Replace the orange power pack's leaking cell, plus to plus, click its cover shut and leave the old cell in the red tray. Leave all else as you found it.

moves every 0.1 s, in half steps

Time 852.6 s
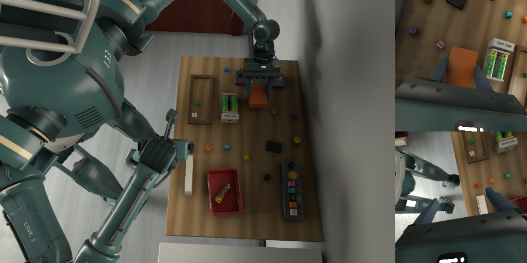C565 R484684326503587550600499495110e442654239 L557703380501586450400501499057e506644463

L474436493500502500500
L437454484
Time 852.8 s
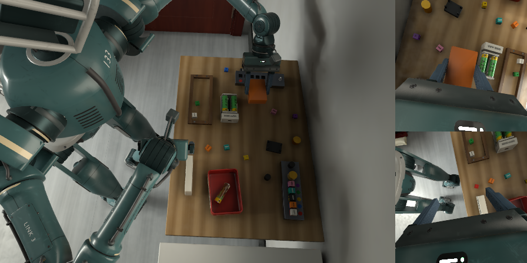C565 R484684326503587550600499495110e442654239 L555698379500586450400500500057e505644464

L412482477502504501500
L405512475
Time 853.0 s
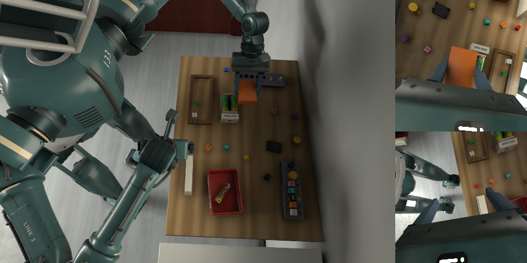C565 R484684326503587550600499495110e442654239 L543695376500587450400500501057e502644466

L420528477500504500500
L444530483
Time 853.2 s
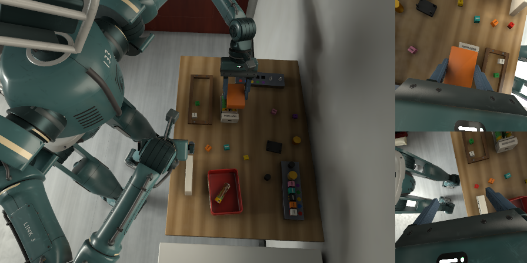C565 R484684326503587550600499495110e442654239 L535699374499587450400501502057e500644467

L470520491
L488510497
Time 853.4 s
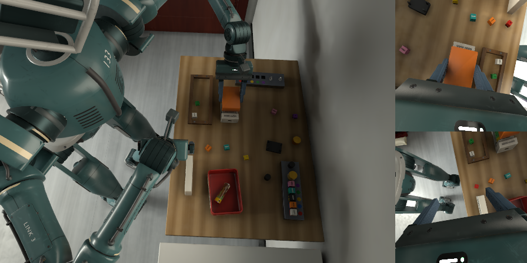C565 R484684326503587550600499495110e442654239 L533701373499587450400501503057e500645468

hold
hold
hold
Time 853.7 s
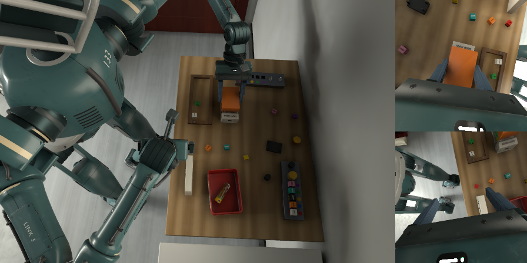C565 R484684326503587550600499495110e442654239 L533701373499586450400500503057e500645468

L503506502492502502500
L504510505485502502500
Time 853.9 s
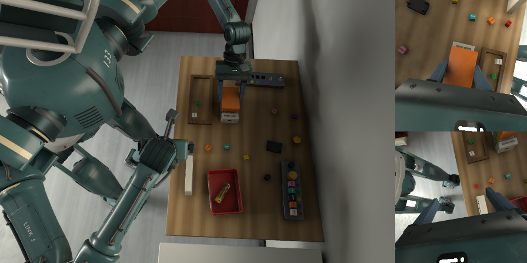C565 R484684326503587550600499495110e442654239 L533701373498585448400500503057e499645468

L503516507487500501500
L501516503493500500500
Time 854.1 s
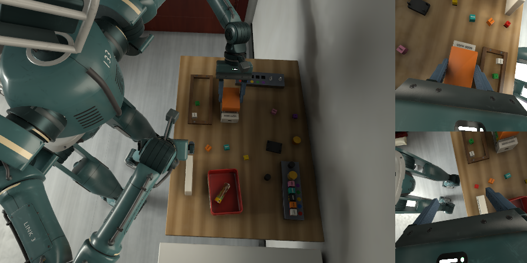C565 R484684326503587550600499495110e442654239 L533703374498583444400500503057e497646470

L500510496
L500506493500500500500
